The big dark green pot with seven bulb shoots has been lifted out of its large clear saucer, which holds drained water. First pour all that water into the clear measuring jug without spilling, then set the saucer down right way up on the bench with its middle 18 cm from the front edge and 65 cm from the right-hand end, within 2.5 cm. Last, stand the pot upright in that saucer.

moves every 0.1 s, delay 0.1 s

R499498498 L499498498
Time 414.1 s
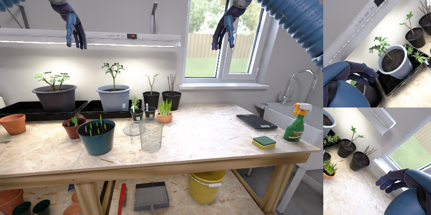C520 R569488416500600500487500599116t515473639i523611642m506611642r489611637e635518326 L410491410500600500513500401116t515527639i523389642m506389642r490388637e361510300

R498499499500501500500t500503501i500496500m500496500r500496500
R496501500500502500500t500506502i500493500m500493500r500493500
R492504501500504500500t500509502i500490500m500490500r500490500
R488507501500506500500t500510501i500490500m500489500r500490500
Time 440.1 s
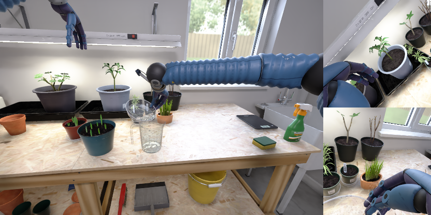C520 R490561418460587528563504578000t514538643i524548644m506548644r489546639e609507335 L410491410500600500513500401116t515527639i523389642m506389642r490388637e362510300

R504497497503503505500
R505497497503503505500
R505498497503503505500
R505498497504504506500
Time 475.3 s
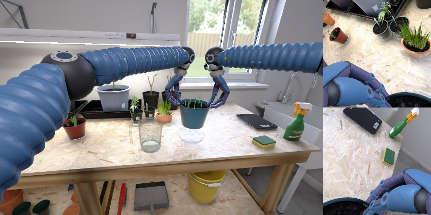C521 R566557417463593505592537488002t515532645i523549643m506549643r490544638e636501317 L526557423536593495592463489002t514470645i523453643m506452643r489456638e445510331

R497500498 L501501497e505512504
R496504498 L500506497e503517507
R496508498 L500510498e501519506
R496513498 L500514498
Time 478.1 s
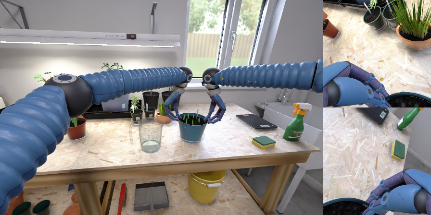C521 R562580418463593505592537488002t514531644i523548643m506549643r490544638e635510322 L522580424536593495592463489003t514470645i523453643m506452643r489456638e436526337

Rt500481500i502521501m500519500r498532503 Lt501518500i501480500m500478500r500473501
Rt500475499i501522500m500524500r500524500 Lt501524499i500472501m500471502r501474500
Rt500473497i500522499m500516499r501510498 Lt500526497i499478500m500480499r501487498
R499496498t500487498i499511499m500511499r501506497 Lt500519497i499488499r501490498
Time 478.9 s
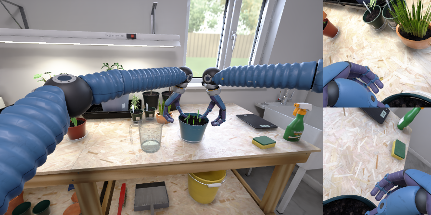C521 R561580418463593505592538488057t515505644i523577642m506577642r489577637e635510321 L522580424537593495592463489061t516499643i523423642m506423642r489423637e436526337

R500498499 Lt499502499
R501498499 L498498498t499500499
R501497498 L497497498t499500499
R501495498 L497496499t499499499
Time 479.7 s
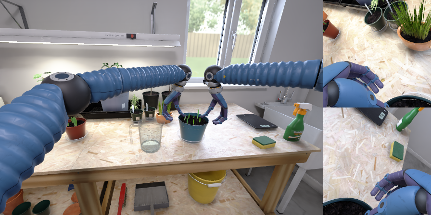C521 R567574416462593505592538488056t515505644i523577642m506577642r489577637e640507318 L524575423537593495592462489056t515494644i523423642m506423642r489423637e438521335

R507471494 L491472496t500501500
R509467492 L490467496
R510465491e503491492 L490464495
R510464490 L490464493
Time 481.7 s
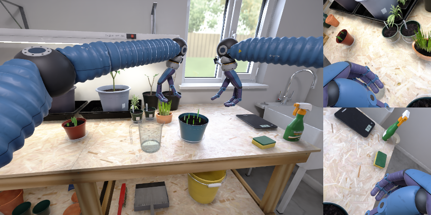C521 R571551411463593505592538488056t515505644i523577642m506577642r489577637e640502311 L513550420537593495592463489057t515495644i523423642m506423642r489423637e430510331

hold
hold
hold
hold
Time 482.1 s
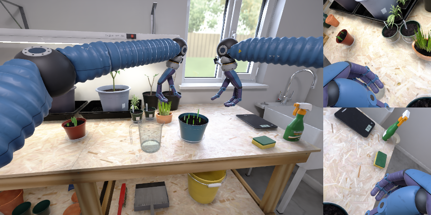C521 R571551411462593505592538488056t515505644i523577642m506577642r489577637e640502311 L513551420537593495592463489057t515495644i523423642m506423642r489423637e430510331

hold
hold
hold
hold
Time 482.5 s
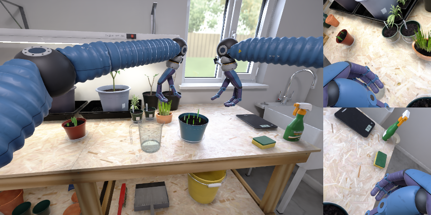C521 R571551411463593505592538488056t515505644i523577642m506577642r489577637e640502311 L513551420537593495592463489057t515495644i523423642m506423642r489423637e430510331

hold
hold
hold
hold
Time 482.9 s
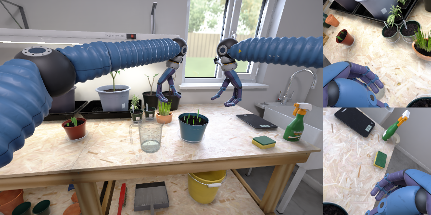C521 R571551411462593505592538488056t515505644i523577642m506577642r489577637e640502311 L513551420537593495592463489057t515495644i523423642m506423642r489423637e430510331

done
